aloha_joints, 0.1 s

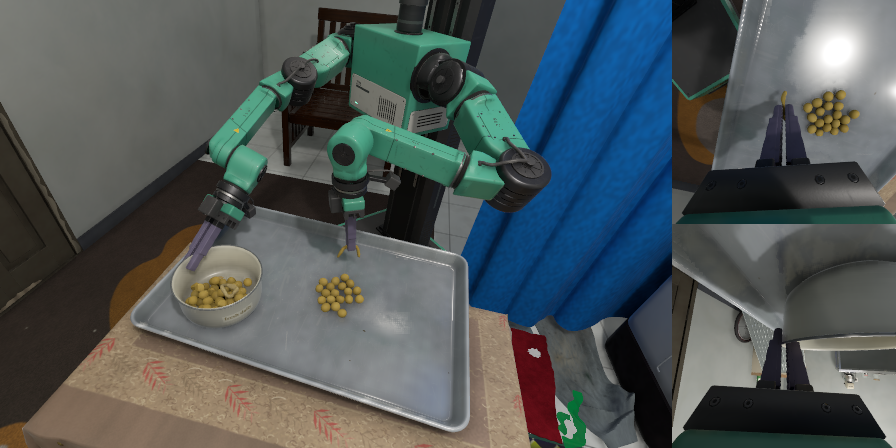R joints 81 -17 -122 21 -88 20 -149, 661 157 62, 71 35 -61, -41 91 5, 5. L joints 19 68 -28 135 73 -104 31, 349 261 71, -9 4 -100, 37 93 0, 4. Torso joints 480. Camera 682 699 558, -43 -65 -62, -86 51 6
[0.336, 1.189, -0.487, 2.360, 1.274, -1.818, 0.545, 0.05, 1.406, -0.291, -2.132, 0.364, -1.532, 0.355, -2.598, 0.07, 0.480]

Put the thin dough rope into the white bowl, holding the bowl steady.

[0.351, 1.178, -0.486, 2.346, 1.268, -1.814, 0.530, 0.08, 1.405, -0.293, -2.135, 0.361, -1.536, 0.350, -2.594, 0.00, 0.481]
